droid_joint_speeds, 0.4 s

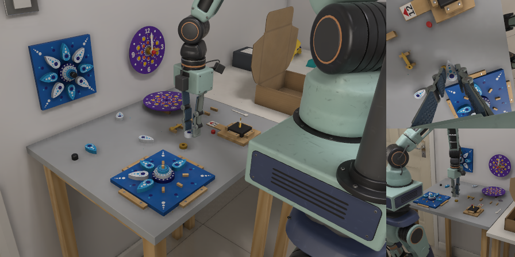R joints 31 46 25 117 -43 27 -61, 451 -75 74, 0 0 -100, -100 4 0, 25. Torso joints 428. Camera -173 578 562, 60 -64 -48, -72 -70 2

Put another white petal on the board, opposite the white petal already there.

[-0.51, -0.23, -0.31, 0.41, 0.14, -0.36, 0.94, 0.88, 0.000]
